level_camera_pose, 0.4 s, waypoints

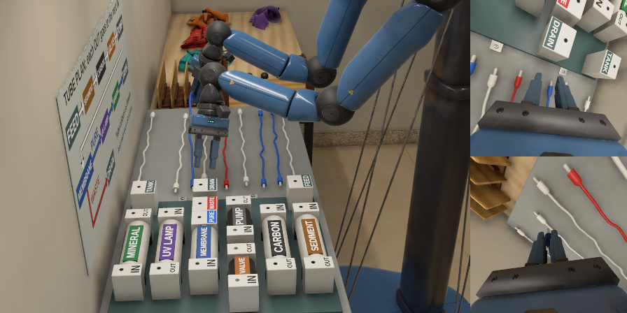R -140 752 1780, -35 93 14, 75 36 -55, 13. L -98 767 1370, -12 87 -48, -96 -23 -17, 29. Base. Camera 848, -1 48 88, 100 3 0
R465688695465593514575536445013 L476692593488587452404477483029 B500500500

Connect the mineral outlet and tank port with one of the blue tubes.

R465684684466589471573505432000 L470692601488587452404477483029
